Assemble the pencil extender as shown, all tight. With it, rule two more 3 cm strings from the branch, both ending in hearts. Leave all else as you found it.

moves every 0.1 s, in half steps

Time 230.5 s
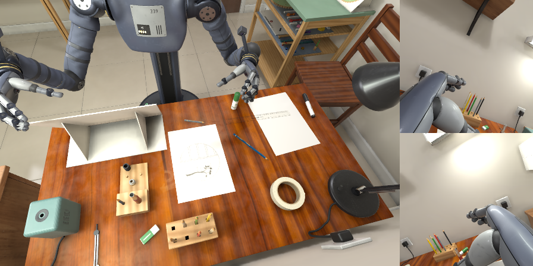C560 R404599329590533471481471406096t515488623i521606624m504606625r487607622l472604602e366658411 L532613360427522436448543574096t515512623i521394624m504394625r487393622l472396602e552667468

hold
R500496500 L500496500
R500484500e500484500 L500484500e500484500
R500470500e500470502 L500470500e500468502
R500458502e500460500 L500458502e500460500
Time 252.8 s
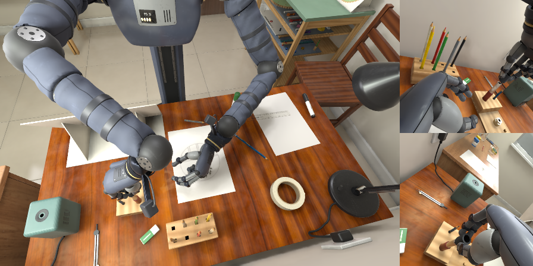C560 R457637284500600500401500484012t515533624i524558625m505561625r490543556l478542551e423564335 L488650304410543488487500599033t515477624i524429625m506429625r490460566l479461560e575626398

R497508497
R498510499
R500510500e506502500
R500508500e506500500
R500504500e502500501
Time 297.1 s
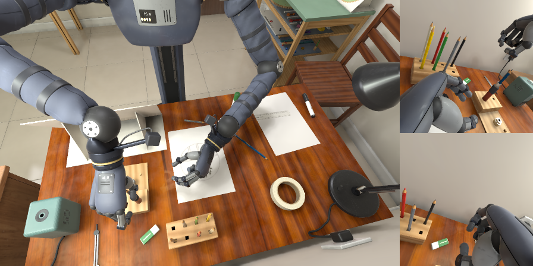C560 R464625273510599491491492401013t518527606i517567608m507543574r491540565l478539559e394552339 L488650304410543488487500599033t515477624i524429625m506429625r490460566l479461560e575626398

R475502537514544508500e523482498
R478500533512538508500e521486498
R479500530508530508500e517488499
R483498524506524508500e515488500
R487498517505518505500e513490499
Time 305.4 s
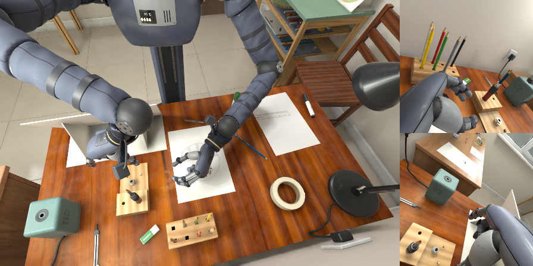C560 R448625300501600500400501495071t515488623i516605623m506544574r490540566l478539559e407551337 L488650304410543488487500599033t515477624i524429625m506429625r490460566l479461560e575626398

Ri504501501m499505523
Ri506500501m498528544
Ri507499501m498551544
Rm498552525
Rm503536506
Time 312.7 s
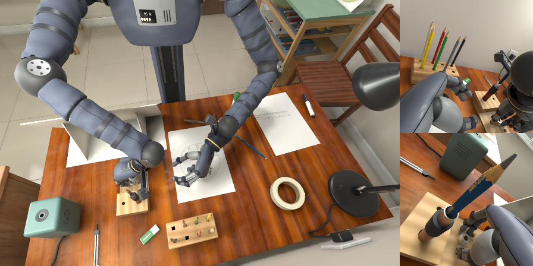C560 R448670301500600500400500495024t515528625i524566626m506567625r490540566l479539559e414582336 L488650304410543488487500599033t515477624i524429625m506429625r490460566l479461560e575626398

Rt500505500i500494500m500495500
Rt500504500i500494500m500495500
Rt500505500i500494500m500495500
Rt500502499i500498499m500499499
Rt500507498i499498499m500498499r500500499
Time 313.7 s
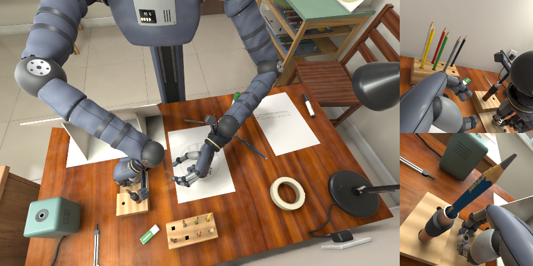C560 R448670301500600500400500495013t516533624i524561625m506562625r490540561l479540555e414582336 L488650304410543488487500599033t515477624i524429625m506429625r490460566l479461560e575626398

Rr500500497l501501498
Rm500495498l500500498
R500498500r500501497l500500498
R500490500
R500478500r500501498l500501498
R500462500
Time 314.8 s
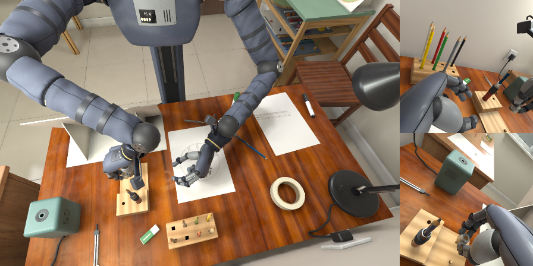C560 R448646300501600499401500487013t516533624i524560625m506561625r490542556l478542551e407566335 L488650304410543488487500599033t515477624i524429625m506429625r490460566l479461560e575626398

R499404502502436501500
R500408500500428500500
R502422492500424500500e447434520
R508438486500422500500e452444522
R513462477500424500500
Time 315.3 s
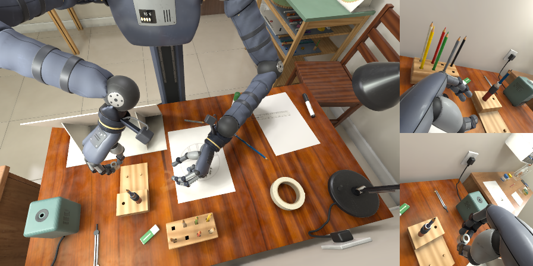C560 R448623299500600500432500427013t515532624i524560625m506561625r489543556l478542551e393548340 L488650304410543488487500599033t515477624i524429625m506429625r490460566l479461560e575626398

R518484466500424500500
R521496460500422500500
R522498458498424499500e465500513
R520498460499426498500
R518498464501432498500
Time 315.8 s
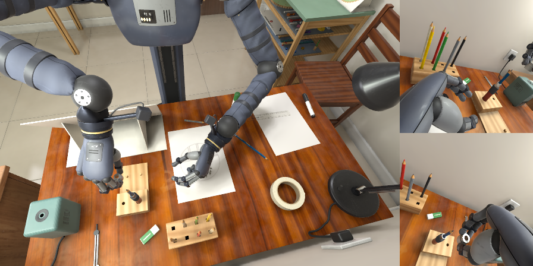C560 R454621289500600500499500400013t515532624i524560625m506561625r489543556l478542551e383547343 L488650304410543488487500599033t515477624i524429625m506429625r490460566l479461560e575626398

R514506471501446498500
R510510478499460498500
R506518487498480499500
R503520497500494500500
R502512501
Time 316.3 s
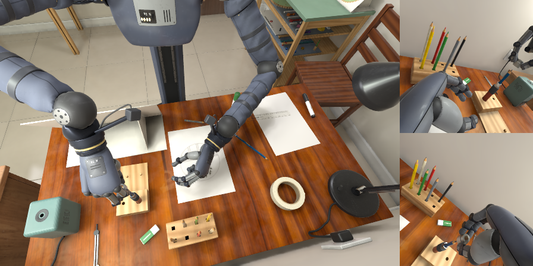C560 R457624284500600500530500405013t515532624i524560625m506561625r489543556l478542551e381551344 L488650304410543488487500599033t515477624i524429625m506429625r490460566l479461560e575626398

hold
hold
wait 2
R501502502
R501506502e504494499
R502508501e504496499
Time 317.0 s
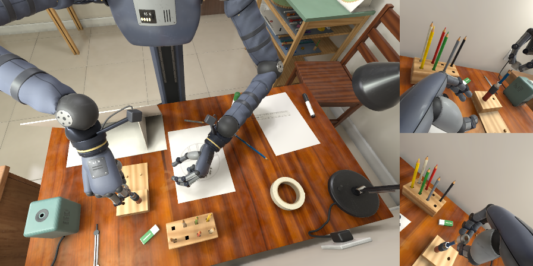C560 R457625284500600500530500405013t515532624i524560625m506561625r489543556l478542551e381551343 L488650304410543488487500599033t515477624i524429625m506429625r490460566l479461560e575626398

R500510500
R500512500
R500510500
R499510502
R499512502
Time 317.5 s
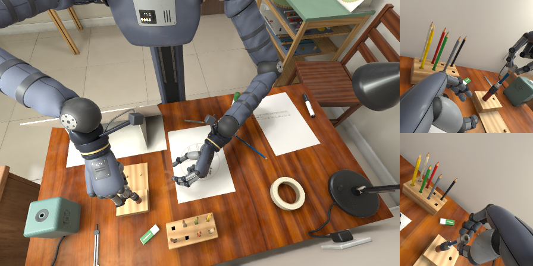C560 R457628284500600500530500405013t515532624i524560625m506561625r489543556l478542551e381553343 L488650304410543488487500599033t515477624i524429625m506429625r490460566l479461560e575626398

R500512500
R501510498
R500510500
R499512502
R499512502
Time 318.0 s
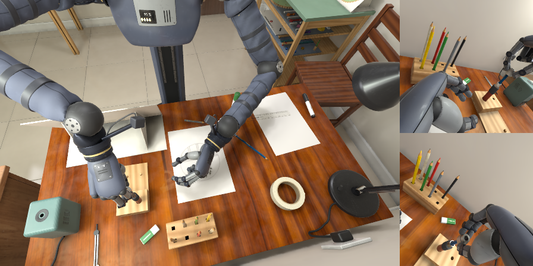C560 R457632284500600500530500405013t515532624i524560625m506561625r489543556l478542551e382555342 L488650304410543488487500599033t515477624i524429625m506429625r490460566l479461560e575626398

R500510500
R500510500
R500510500
R500510500
R500512500
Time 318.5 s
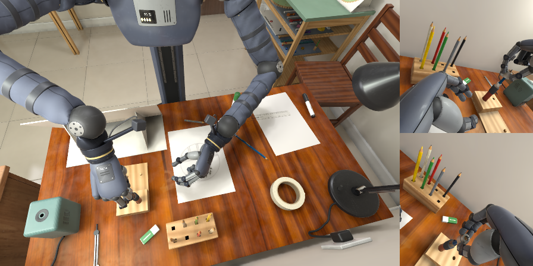C560 R457635284500600500530500405013t515532624i524560625m506561625r489543556l478542551e382557342 L488650304410543488487500599033t515477624i524429625m506429625r490460566l479461560e575626398

R500512500
R500510500
R500510500
R500510500
R500512500
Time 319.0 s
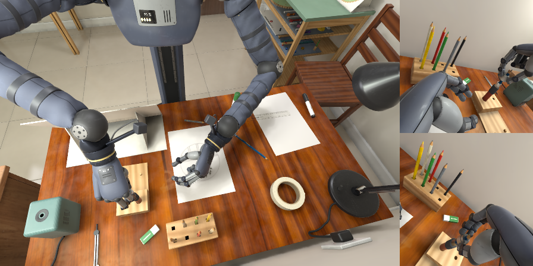C560 R457638284500600500530500405013t515532624i524560625m506561625r489543556l478542551e382559342 L488650304410543488487500599033t515477624i524429625m506429625r490460566l479461560e575626398

R500512500
R500510500
R500510500e502502499
R499510502e502502499
R499512502e502504499
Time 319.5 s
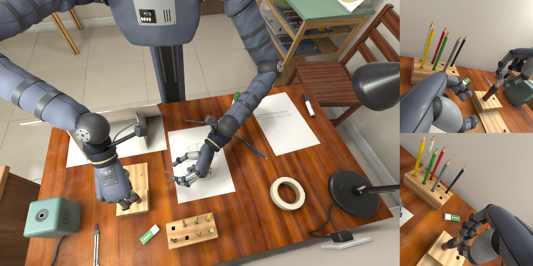C560 R457641284500600500530500405013t515532624i524560625m506561625r489543556l478542551e383560341 L488650304410543488487500599033t515477624i524429625m506429625r490460566l479461560e575626398

R499512502e502506499
R500510500t500510497e502506499
R500510500e502506499
R500512500
R500510500
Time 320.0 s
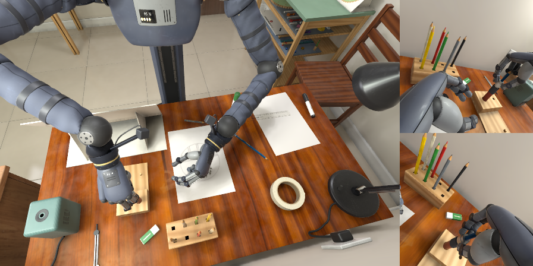C560 R457644284500600500530500405013t515532624i523560625m506561625r489543556l478542551e384562341 L488650304410543488487500599033t515477624i524429625m506429625r490460566l479461560e575626398

R500506500
hold
hold
R498504499500474500500t501517494i499491497m500492496 L492502492t500501500
R498502501500450500500t502525491i498487496m500488495e486486506 L485506486
R498502501500446500500m500488495e497472503 L480508484
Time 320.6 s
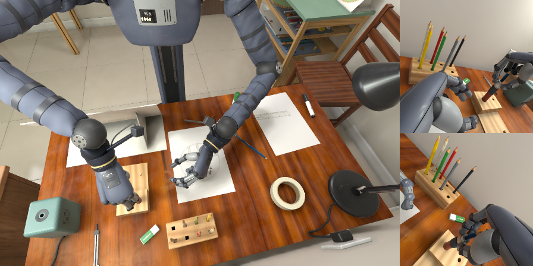C560 R457644284500600500547500412012t515533624i524560625m506560624r489543556l478542551e382561342 L486651302410543488487500599034t515478624i524429625m506429625r490460566l479461560e574626397

R498504499500450500500t502525491 L480506484
R500502500502454501500i497487495 L482506483
R498502499502454501500e489522503 L482506483
R499504498500452500500e476564506 L478508481
R498504499500448500500e479582509 L475508478
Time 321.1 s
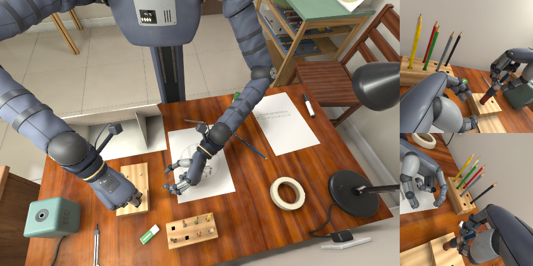C560 R457644284500600500581500442012t516533624i523560625m507560625r489543556l478542551e380564343 L481653298410543488487500599034t515478624i524429625m506429625r490460566l479461560e568629392

R498504501500444500500e492584508 L473508478
R498504499501442498500e507578504 L475510477
R500502500502432501500e532576498 L472512474
R500502500502414501500 L464514467
R498504499502410499500 L456514463
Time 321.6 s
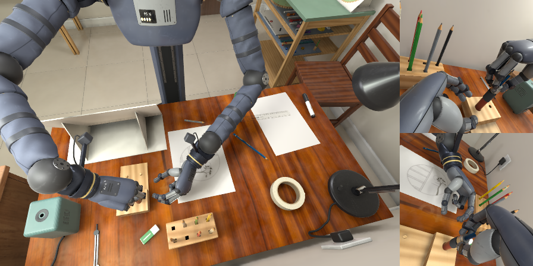C560 R457644284500600500600500502012t516533624i523560625m507560625r489543556l478542551e386583342 L472655290410543488487500599034t515478624i524429625m506429625r490460566l479461560e559629385

R500504500500422500500 L456514465
R501502502500444500500 L458512472
R499502502502472501500 L461510483
Rt500525490 L465506490
R499502502499498502500 L472504496
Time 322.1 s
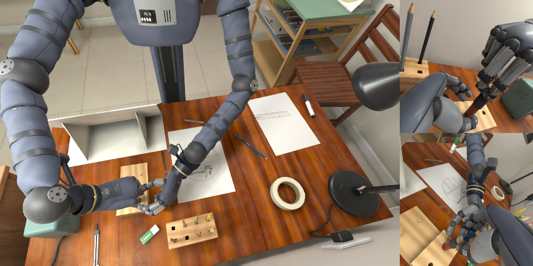C560 R457644284501600500590499543012t516533624i523560625m507560625r489543556l478542551e401584338 L461658284410543488487500599034t515478624i524429625m506429625r490460566l479461560e548629378

L480502498t500495500i500505500m500504500
R500502500
L498502499t500495500i500505500m500504500
Lt500496500i500505500m500504500
Lt500496500i500505500m500504500
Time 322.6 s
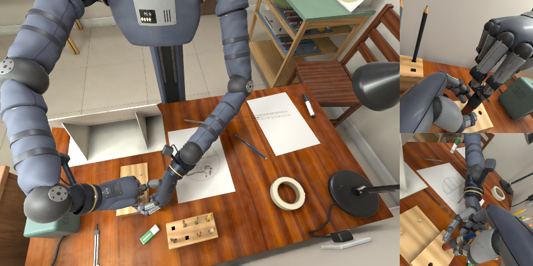C560 R457644284501600500590499543012t516533624i523560625m507560625r489543556l478542551e401584338 L458659284410543488487500599023t515472624i524435625m506434625r490460566l479461560e545630378

Lt500496500i500505500m500504500
Lt500496500i500505500m500505500
Lt500501500i500505500m500504500
Lt500501500i499500500m500505500
Lt500496499i499503499m500501500
Lt501485496i499507497m500505497r500500498l500500498
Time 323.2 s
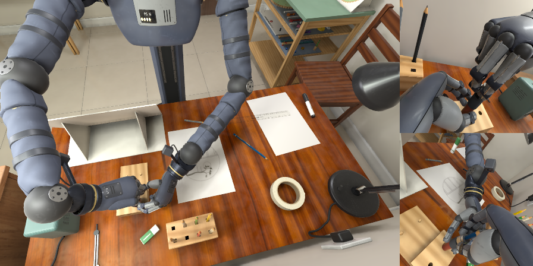C560 R457644284501600500590499544012t515533624i523560625m507560625r489543556l478542551e401584338 L458659284410543488487500599016t515471625i524440626m506440626r490460566l479461560e545630378

L500500500t502476492i498512496m499509495r500500497
Lt503473490i497514495m499512494r500500497l500500497
Lr500500497
Lt503476491i498513495m500511495r500500497l501499498
Lt502482494i499510497m500508497r500500497l501499498
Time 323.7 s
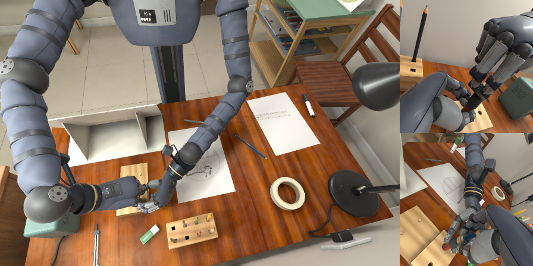C560 R457644284501600500590499544012t515533624i523560625m507560625r489543556l478542551e401584338 L458659284410543488487500599012t515468624i523442625m506441624r490460561l479460556e545630378

Lr500500497l501499498
R498502499499510502500t499521493i499489496m499491496 Ll500500498
R498504499501532502500t499518493i499491496m499492496 Lr500499497l500500498
R498504501502558501500t499516495i499492497m499493497
R498504501500582500500t501515496i499493498 Li498510496l500499498
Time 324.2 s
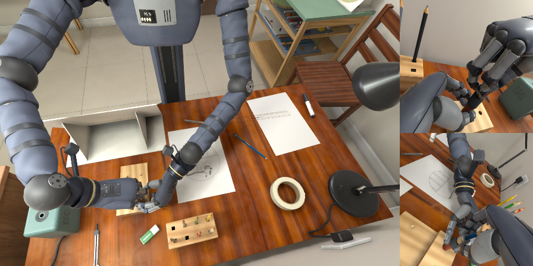C560 R457644284500600500599500513012t512533624i524559625m506561625r489543556l478542551e392585340 L458659284410543488487500599012t515468624i524441626m506441625r490459557l479459552e545629378

R498502501500592500500t502513496i499494498m500493497e411480527
R498502501500582500500 Lr499499499
R500504500500572500500t503512496i499495498
R502504501500566500500
R499502502500562500500t503512497e485460502 Lr500498499
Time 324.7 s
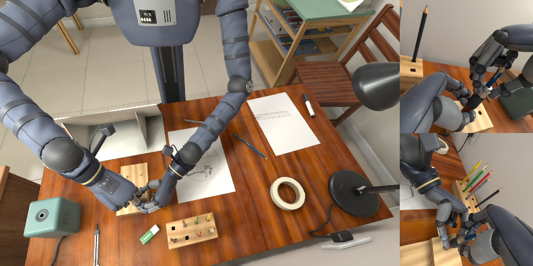C560 R457644284500600500583501445013t513533624i524559625m506561625r489543556l478542551e377578345 L458659284410543488487500599012t515468624i523441626m506441625r490458556l478459551e545630378

R499502502500560500500m500494498e494460498
R499504502500560500500
R501504502500562500500
R502504501500572500500e517506492
R500504500500582500500 Lt502479493i499511496m499509496
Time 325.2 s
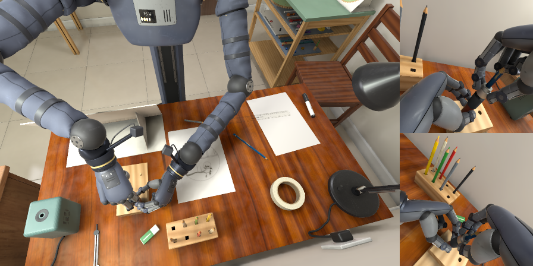C560 R457644284501600500534500406013t514533624i524560625m506561625r489543556l478542551e378574344 L458659284411543488487500599012t515468624i523441626m506441625r490457556l478459551e545630378

R500502500499592502500
R502502499499602502500e569520476 Lt502481493i499510496m499508496
R502504499501606502500 Lt502480493i498510496
R502504501501606502500t503512497e594518476
R500504500501606502500
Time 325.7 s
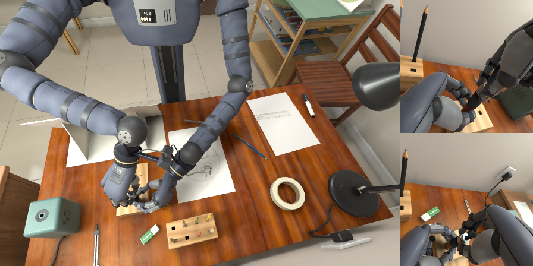C560 R457644284501600500442500418013t514532624i524560625m506561625r489543556l478542551e396579338 L458659284411543488487500599012t515468624i524441625m506441625r490457556l478459551e545629378

R500502500501608502500
R500502500502608501500e603524496
R501502502502604501500
R501502502502590501500
R501504502502570501500
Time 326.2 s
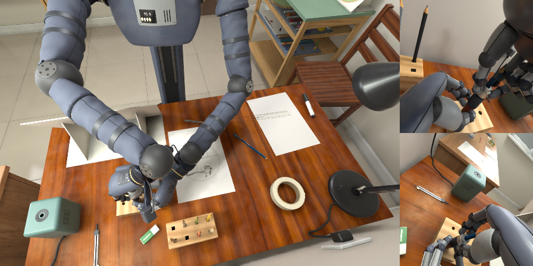C560 R457644284501600499400501498013t515532625i524560625m506561625r489543556l478542551e422585337 L458659284410543488487500599012t515468624i524441625m505441625r490457556l478459551e545630378

R499504502502540501500
R499502502502514501500
hold
hold
R500502500500496500500t502511497i499495499m500495498
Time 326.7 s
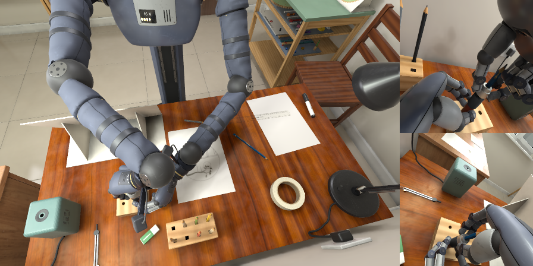C560 R457644284500600500400500510013t515532625i524560625m506561625r489543556l478542551e428585338 L458659284410543488487500599012t515468624i524442625m505441625r490457556l478459551e545630378

R500502500502492501500t501504499i499498500m500498500
R499504502502472501500t500499500i500501500m500501500e472494494
R499502502500448500500t500498500i500502500m500502500
R499502502501422498500t499497500i500503500m500503500
R500500500502404499500t499496500i500504500m500504500
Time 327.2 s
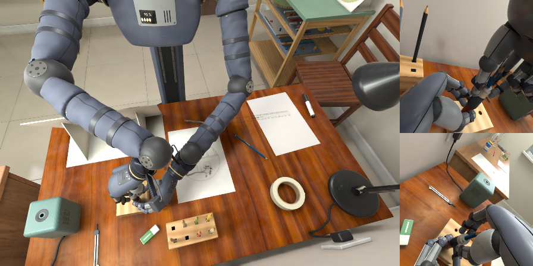C560 R457645284501600500407500463019t515529625i524563625m506563625r489543556l478542551e417584337 L458659284410543488487500599012t515468624i524442625m505441625r490457556l478459551e545630378

R499500502502396501500t499496500i500504500m500504500r500500503l500499502e404476500
R499500504500396500500r500499504l501498505
R499500502500396500500i499502500r500498507l500499504
R498500501501396498500e405478519
R498498501501396498500r500501503l500500502
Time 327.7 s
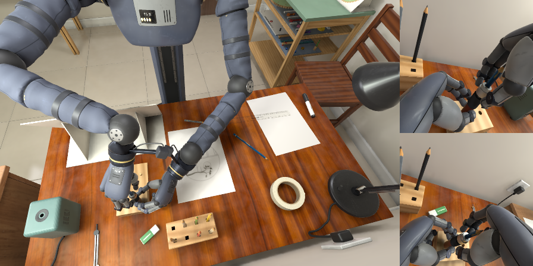C560 R457645284500600501481501402026t515526625i524567625m506567625r490540563l478540556e391578339 L458659284410543488487500599012t515468624i524442625m505441625r490457556l478459551e545630378

R498498499501396498500r500500502e422480526
R499498498499406498500r500500502
R499498498499416498500t500501500l500500502e461470514
R498500499501424498500r500500502 Lt501480493i498511496m500507497
R499496496501434498500l501500501
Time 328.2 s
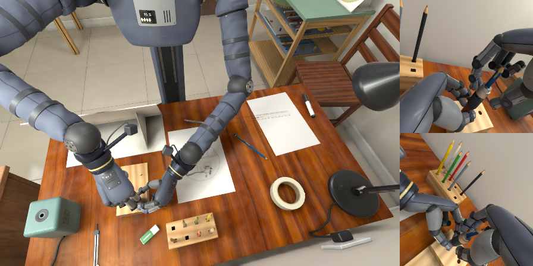C560 R457645285500600500560501420025t515526625i523567625m506567625r490541566l478540558e377572344 L458659284410543488487500599012t515468624i524442625m506441625r490457556l478459551e545630378

R499498496501440498500l501500501
R497498495500442500500
R499498498500442500500l500499501
R501500498500440500500e510550503
R501500498499438498500e520570502 Lt502477492i497512496m500508497
